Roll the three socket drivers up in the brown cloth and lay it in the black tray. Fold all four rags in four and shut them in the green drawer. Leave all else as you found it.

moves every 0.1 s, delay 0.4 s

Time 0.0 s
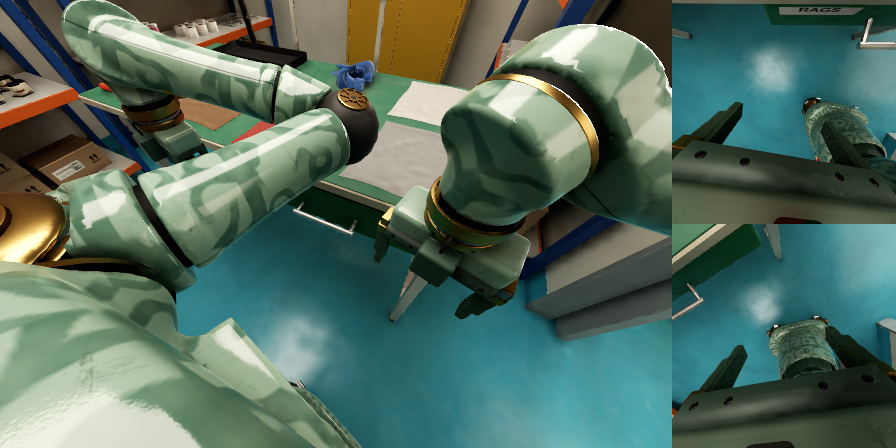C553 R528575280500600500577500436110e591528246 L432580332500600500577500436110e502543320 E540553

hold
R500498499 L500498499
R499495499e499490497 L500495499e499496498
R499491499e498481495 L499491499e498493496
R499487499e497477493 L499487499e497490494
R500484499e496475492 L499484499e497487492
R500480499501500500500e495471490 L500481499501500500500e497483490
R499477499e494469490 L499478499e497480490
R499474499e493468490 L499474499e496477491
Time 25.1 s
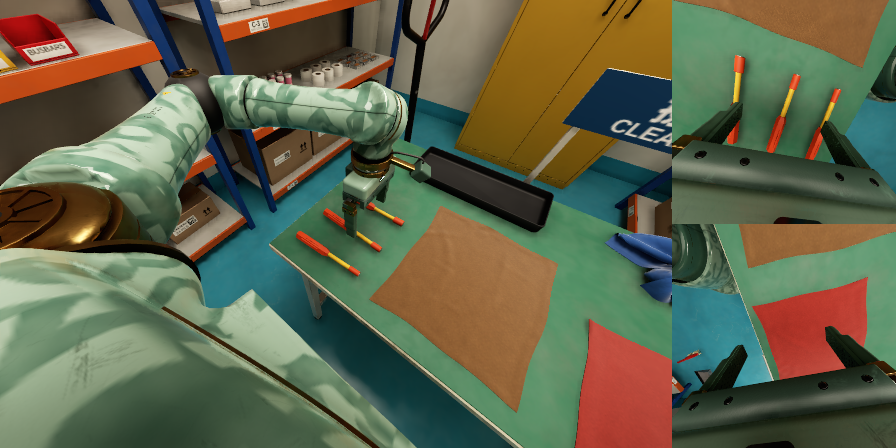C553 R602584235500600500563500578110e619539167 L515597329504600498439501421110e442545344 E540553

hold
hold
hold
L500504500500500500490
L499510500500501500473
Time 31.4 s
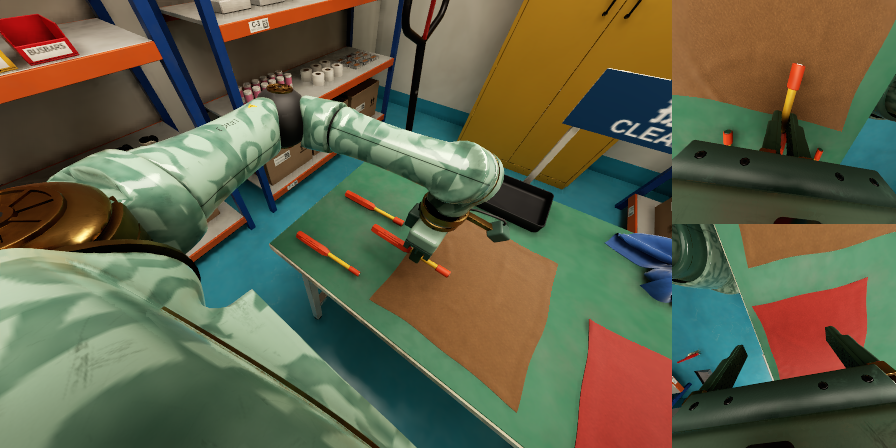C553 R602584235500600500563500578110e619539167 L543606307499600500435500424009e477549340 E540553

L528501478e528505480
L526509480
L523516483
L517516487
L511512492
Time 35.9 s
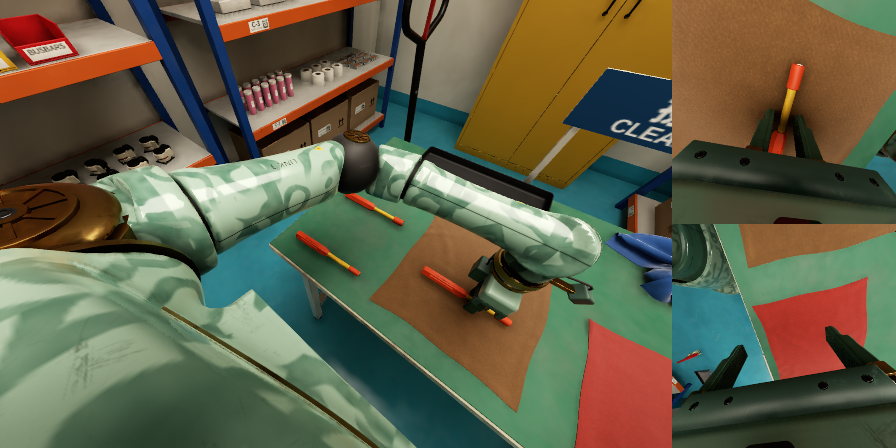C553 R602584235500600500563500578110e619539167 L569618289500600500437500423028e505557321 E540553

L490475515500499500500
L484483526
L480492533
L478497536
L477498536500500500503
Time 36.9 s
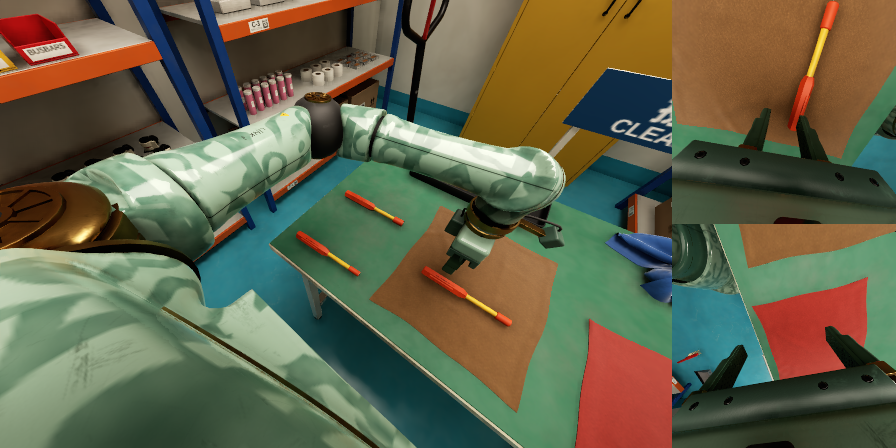C553 R602584235500600500563500578110e619539167 L557606307501600500437501422039e490549334 E540553

L476499535
L475499534
L475500534
L476507533
L477513529
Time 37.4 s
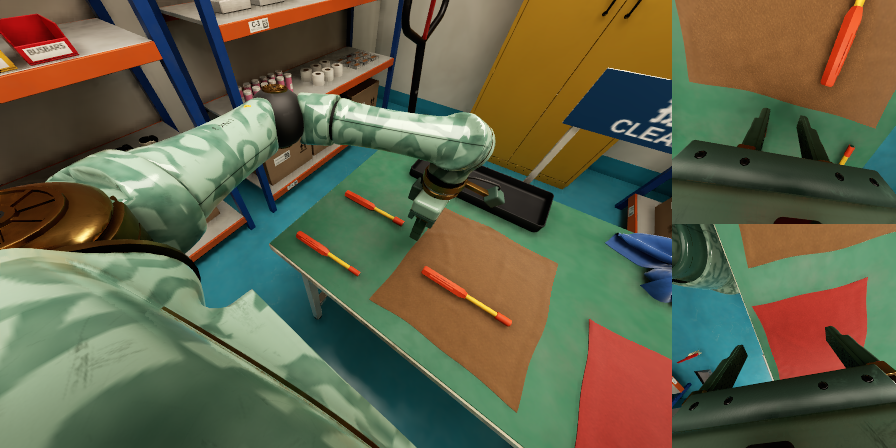C553 R602584235500600500563500578110e619539167 L545605327501600500437501422039e474549341 E540553

L482514522
L488511514
L494506507
hold
L500500500
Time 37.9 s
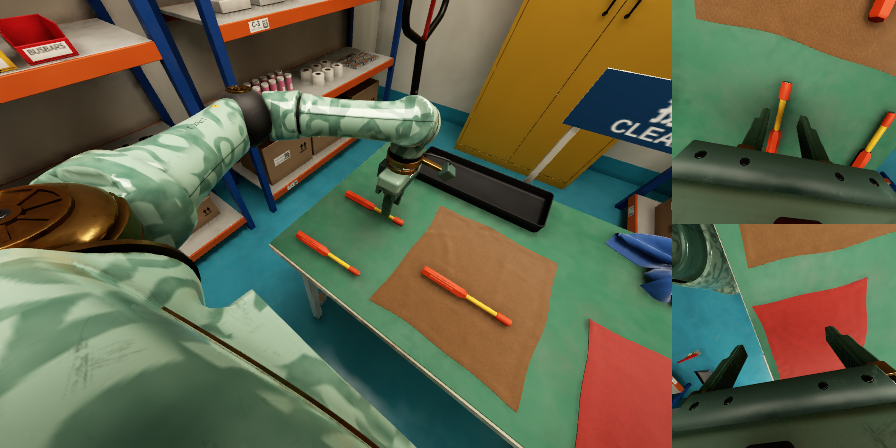C553 R602584235500600500563500578110e619539167 L531608344501600500437500422039e459551344 E540553

hold
hold
hold
L500503499
L499506499500501500497
L499510499
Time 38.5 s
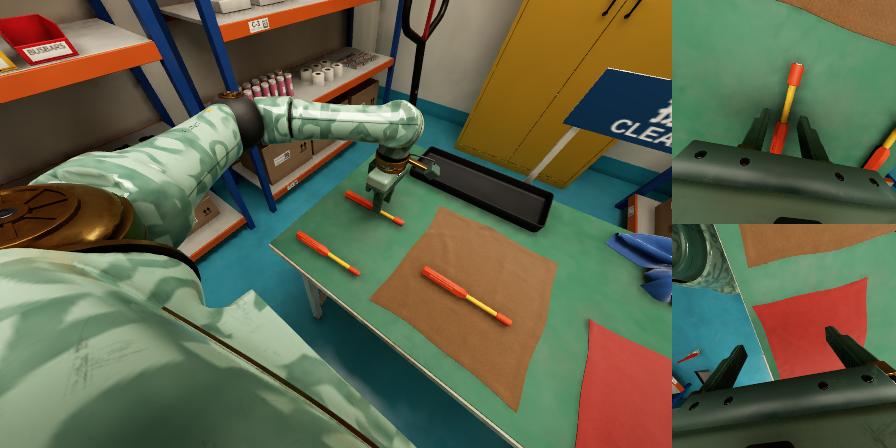C553 R602584235500600500563500578110e619539167 L528611348501600500437501422039e456553344 E540553

L499512500
L499510500500500501500
L499507500
L499503499
hold
hold
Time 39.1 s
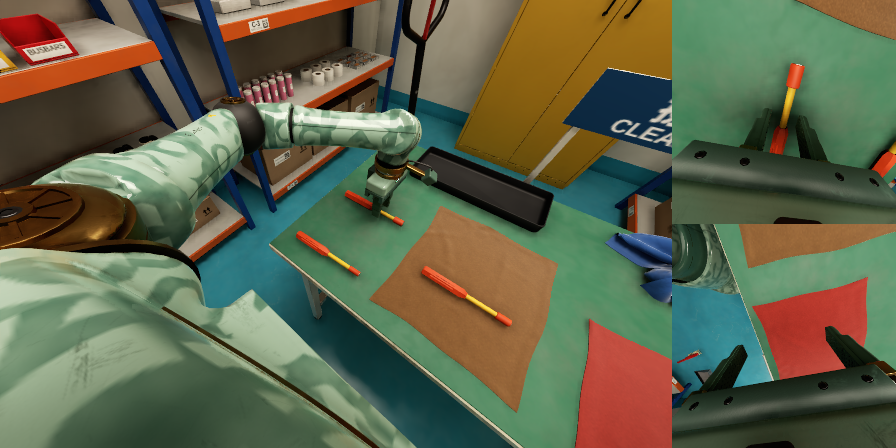C553 R602584235500600500563500578110e619539167 L528615348501600500437500423036e456556343 E540553

hold
L500500500500500500464
hold
hold
hold
hold
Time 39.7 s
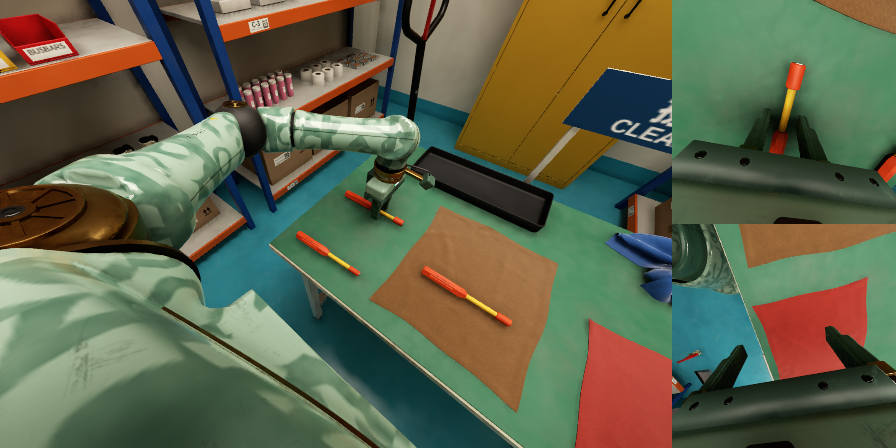C553 R602584235500600500563500578110e619539167 L528617348500600500437500423036e456556343 E540553

hold
L501491498
L503482496
L507475492
L511474486501500500500
L516481479
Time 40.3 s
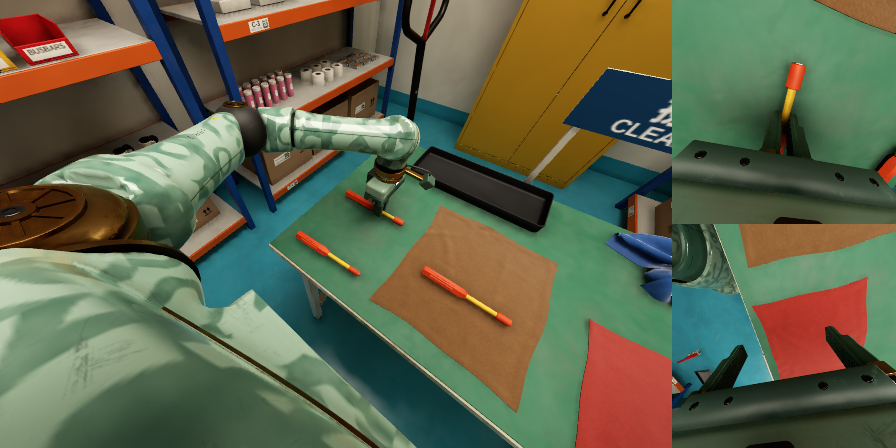C553 R602584235500600500563500578110e619539167 L528617348500600500437500423009e456556343 E540553

L520491474500500500500
L522496471
L522497471e524502495
L522497471
L522498471
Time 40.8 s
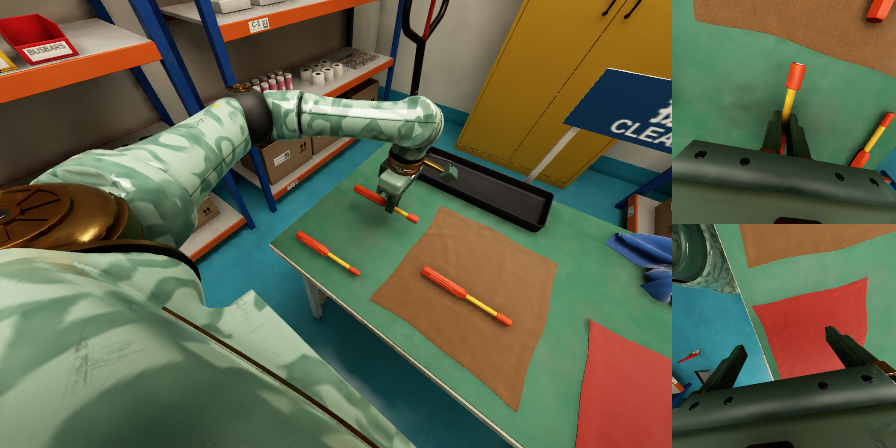C553 R602584235500600500563500578110e619539167 L534606341500600501437501423009e461550344 E540553

L522498471
L522498471
L522498471
L522498471
L522499472
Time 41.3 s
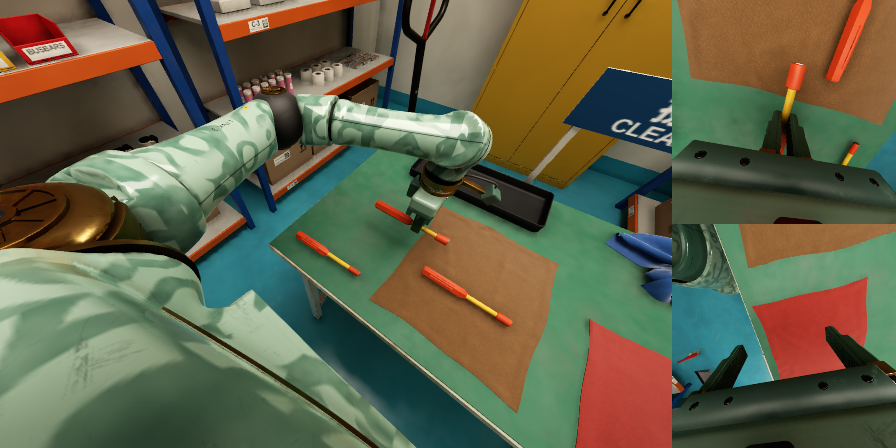C553 R602584235500600500563500578110e619539167 L546605325500600501437501423009e475550341 E540553

L522499471
L522499471
L522500472
L522506474
L520512476
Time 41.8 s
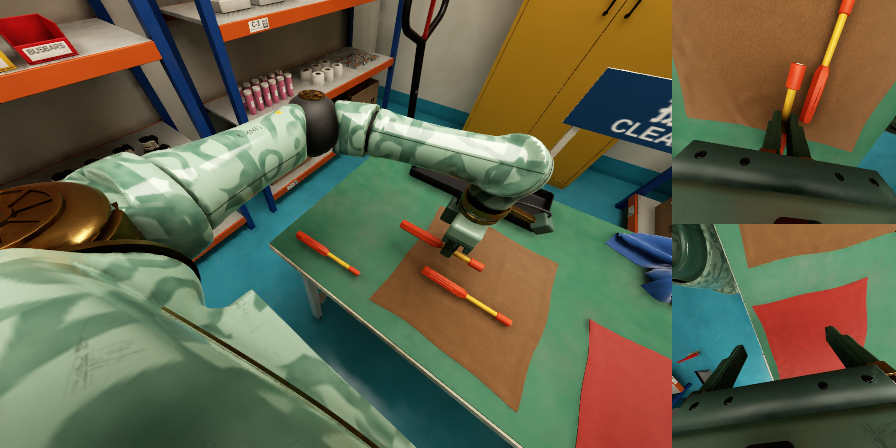C553 R602584235500600500563500578110e619539167 L559605310500600501437500423009e490549334 E540553

L515513481
L510510488
L504505494
hold
hold
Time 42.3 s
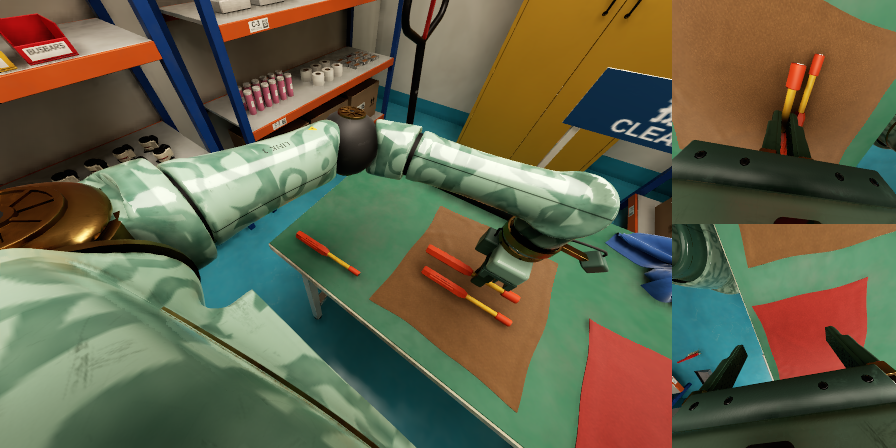C553 R602584235500600500563500578110e619539167 L571609296500600501437500423009e504550324 E540553

L500499500
hold
hold
L499501500
L499504500
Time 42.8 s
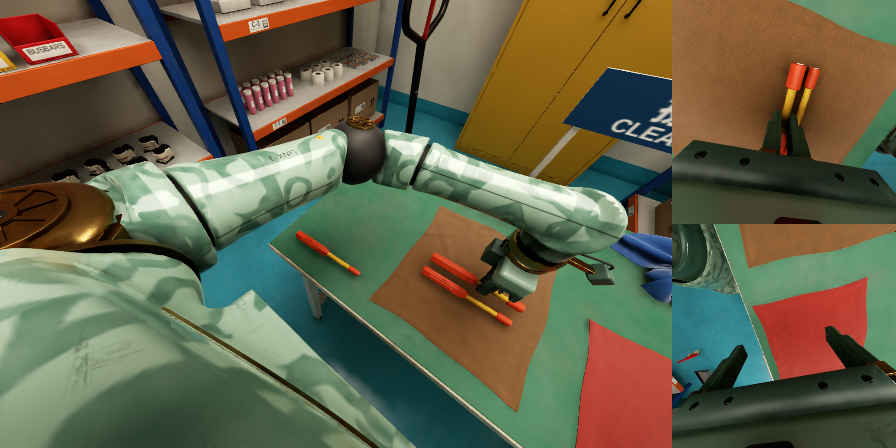C553 R602584235500600500563500578110e619539167 L573611294500600501437501423009e506552321 E540553

L499508499
L499509499
L500507500
L500505500
L500502499499500500500
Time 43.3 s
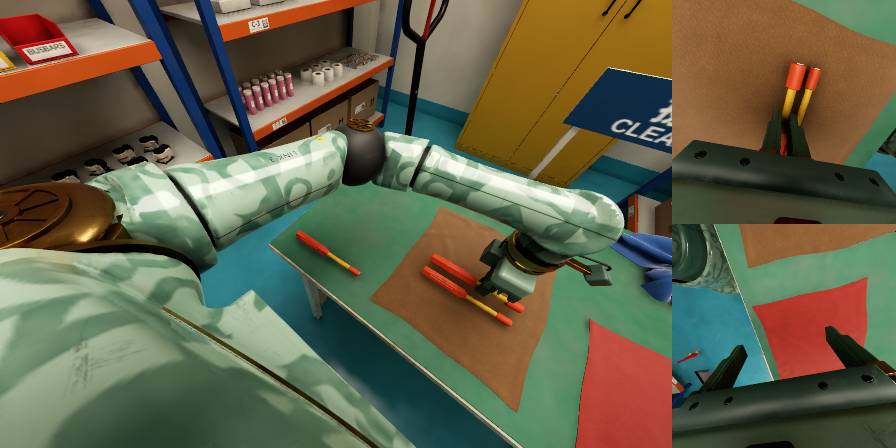C553 R602584235500600500563500578110e619539167 L573612294500600501437500423009e506553321 E540553

hold
hold
hold
L499500500
L499502500
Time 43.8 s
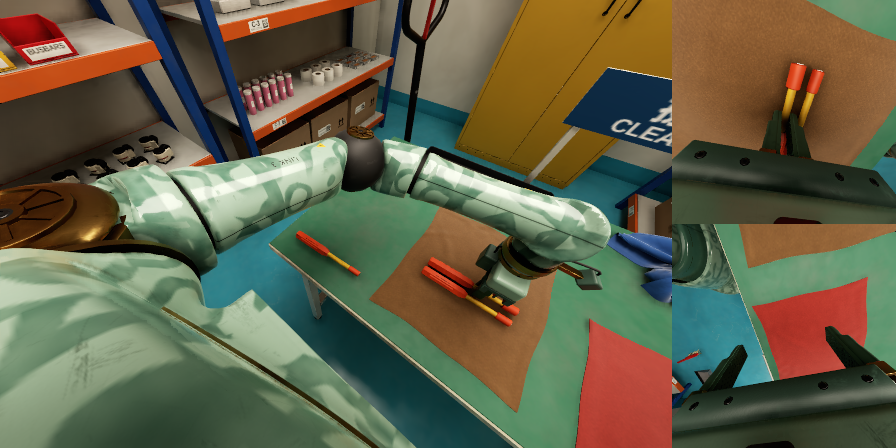C553 R602584235500600500563500578110e619539167 L573615293500600500437500423009e506555320 E540553

L499504500
L500504500
L500502500
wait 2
L499499500500500500510
L500500500500500500506
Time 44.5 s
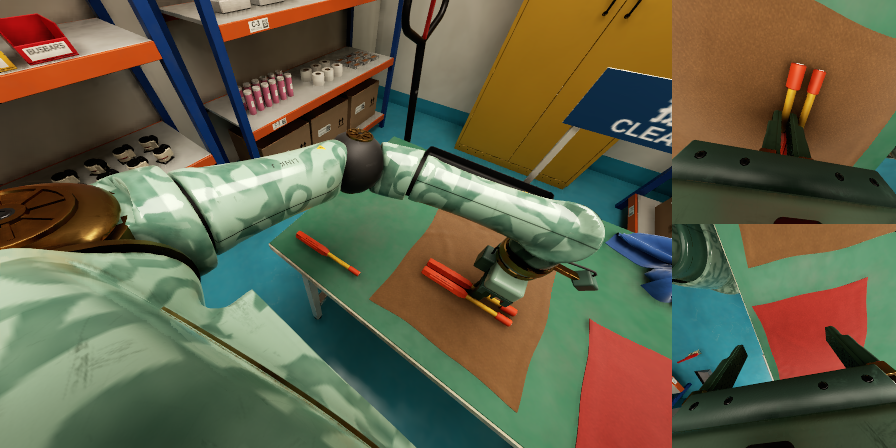C553 R602584235500600500563500578110e619539167 L573617293500600500437500423009e506556320 E540553

hold
hold
L499499499
hold
hold
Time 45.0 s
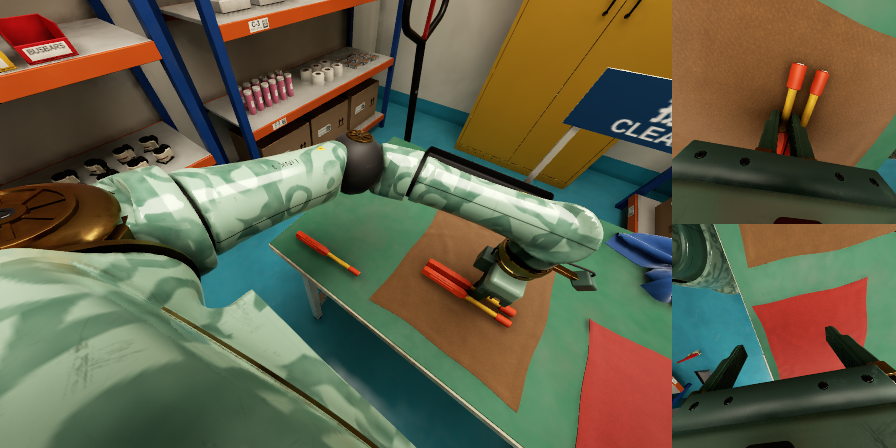C553 R602584235500600500563500578110e619539167 L573617294500600500437500423015e506556320 E540553

hold
L500489501
L498478501501499500505
L489471504
L478471508500500500504
L467481512
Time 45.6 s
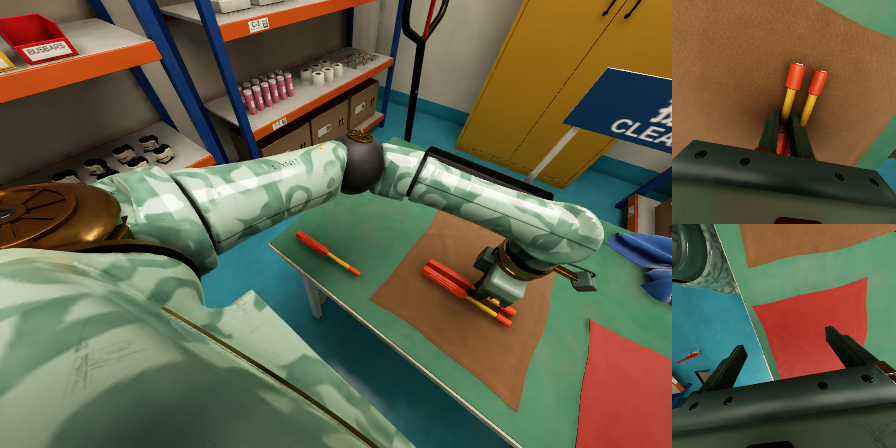C553 R602584235500600500563500578110e619539167 L573617293500600500437500423015e506556320 E540553

L459493513500499500503
L455500512e463501525
L455501512500499501503e463502522
L455500511e462500520
L454500510499500501503
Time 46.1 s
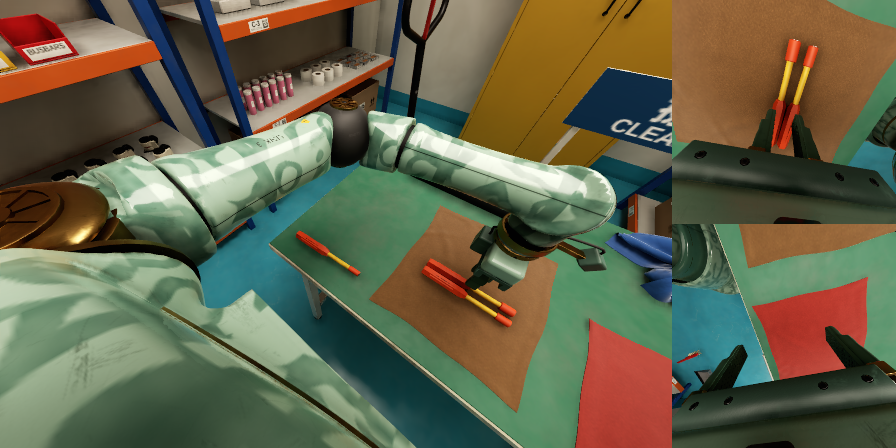C553 R602584235500600500563500578110e619539167 L564605297501600500437501422024e499548328 E540553

L454500510
L454501510500499501503
L455501510
L455500510500499501503
L454500510
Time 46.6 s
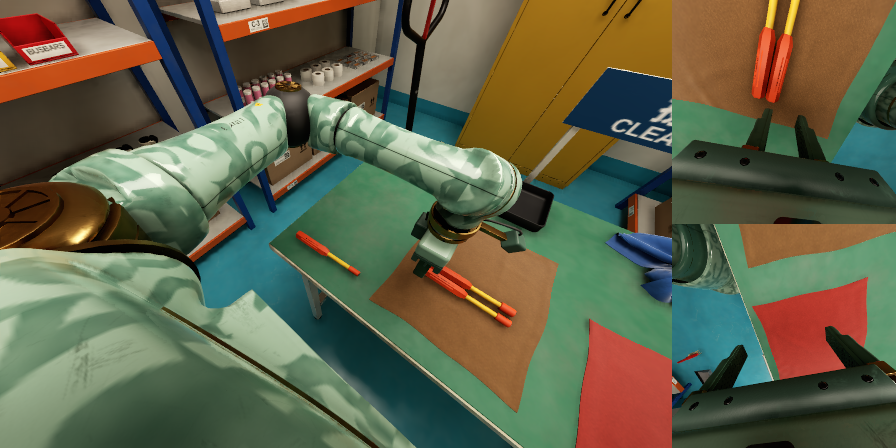C553 R602584235500600500563500578110e619539166 L540604303501600501438501421033e478548340 E540553

L454502510
L456508510
L460513509
L469514507
L480512504
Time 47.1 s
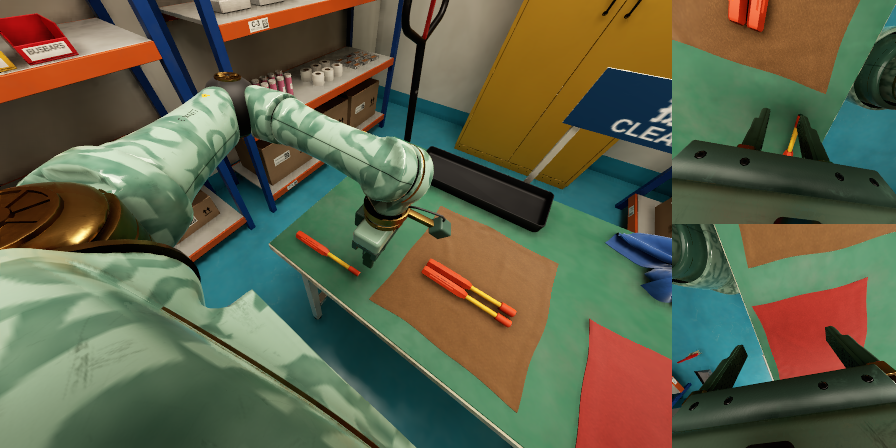C553 R602584235500600500563500578110e619539166 L516604308501600501439502420039e454546345 E540553

L490507502
hold
hold
hold
hold
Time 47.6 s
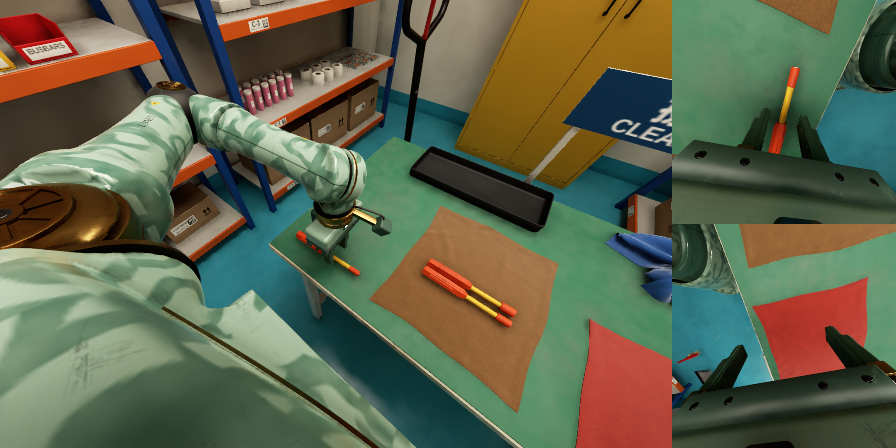C553 R602584235500600500563500578110e619539166 L498610312501600501439501420039e433549342 E540553

L500503500
L500507500499499500497
L500511500
L500513500
L501510500
L500507500
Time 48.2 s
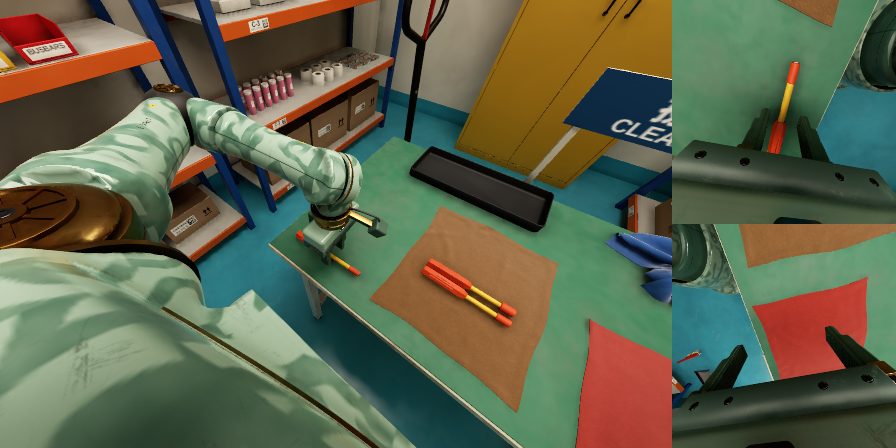C553 R602584235500600500563500578110e619539167 L497612313500600500440500420039e432550342 E540553

hold
L500501499
L500500499
hold
L500499500500500500464
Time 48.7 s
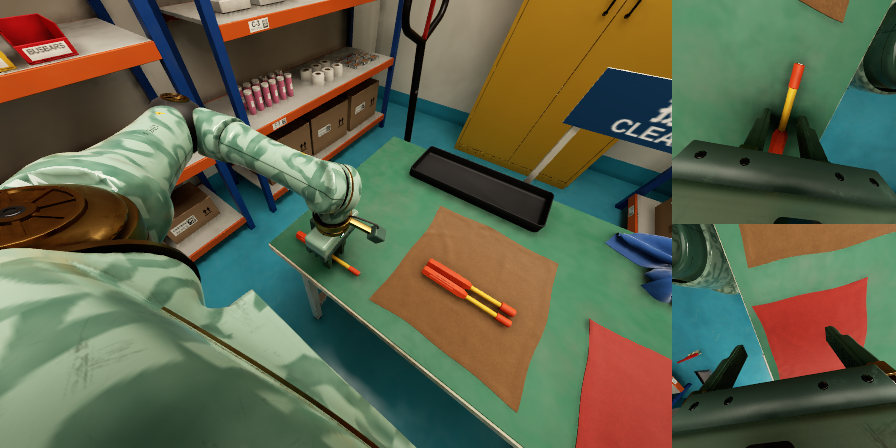C553 R602584235500600500563500578110e619539167 L497617313500600500440500420036e432553341 E540553

hold
hold
hold
hold
hold
L501491499
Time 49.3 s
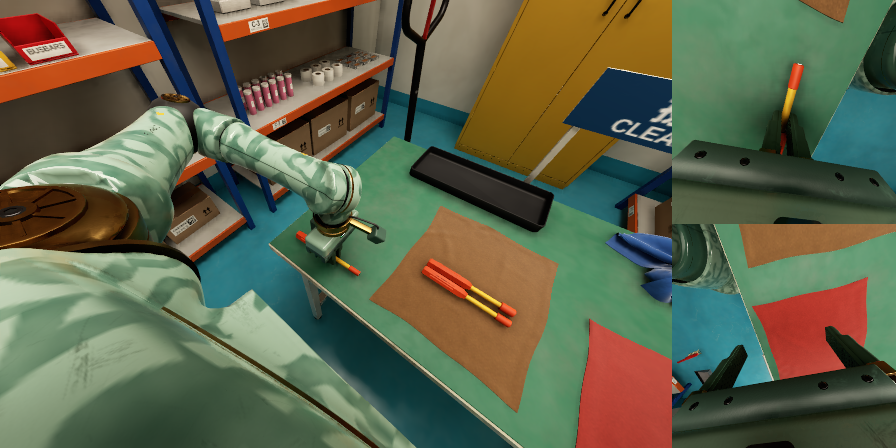C553 R602584235500600500563500578110e619539167 L498617313500600500440500420009e432553341 E540553

L504481499
L511473498
L517471496501501501500
L526479493
L534489490500501500500
L538494489
L538495489500501500500
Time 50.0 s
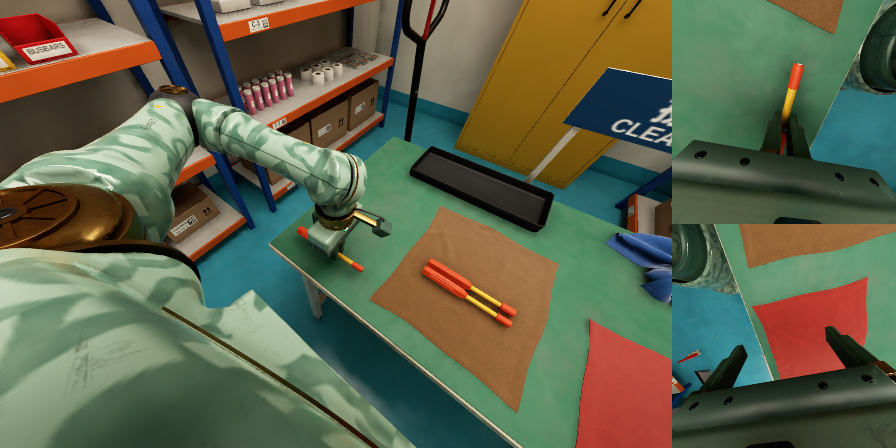C553 R602584235500600500563500578110e619539167 L500610312501600500440500420009e435550343 E540553

L538497488e542502496
L538497488500501499500
L537498488
L537498488
L538498488
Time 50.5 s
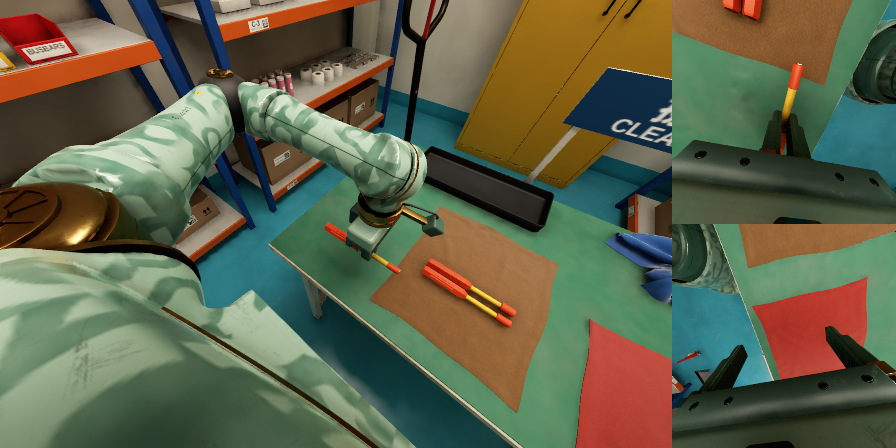C553 R602584235500600500563500578110e619539167 L518604308499600500439500421009e457545345 E540553

L538498488
L537499488500501499500
L537499488
L538499488
L538501487501501499500
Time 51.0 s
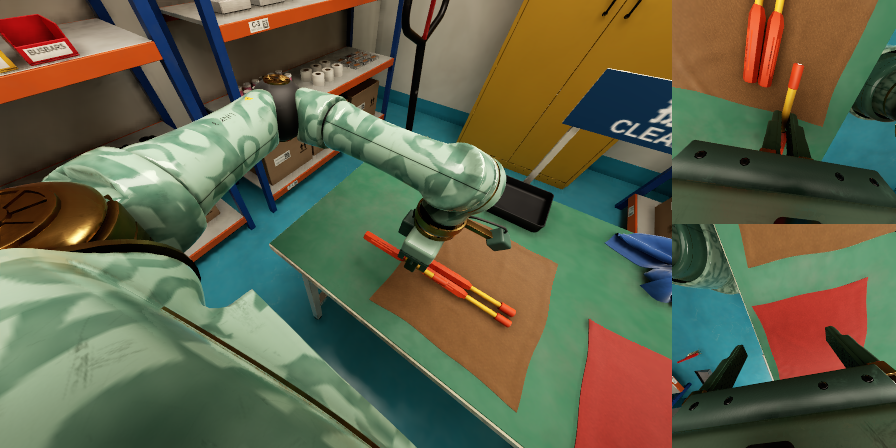C553 R602584235500600500563500578110e619539167 L539603302499600500438499422009e479546340 E540553

L535508488e529511478
L531514489
L524515492
L516512494
L507507497
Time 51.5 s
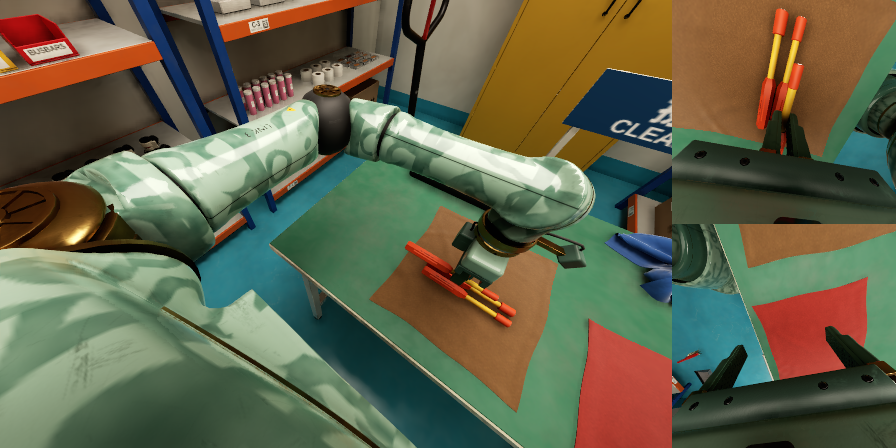C553 R602584235500600500563500578110e619539167 L560603295499600500437499423009e497546330 E540553

hold
hold
hold
hold
L499501500
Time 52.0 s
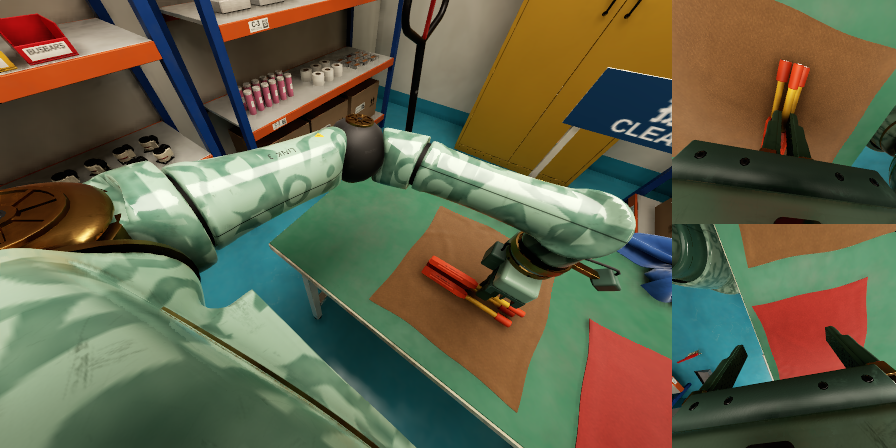C553 R602584235500600500563500578110e619539167 L571609291500600500437500423009e506551321 E540553

L499503500
L500503500
L500503500
L499504499
L499504499
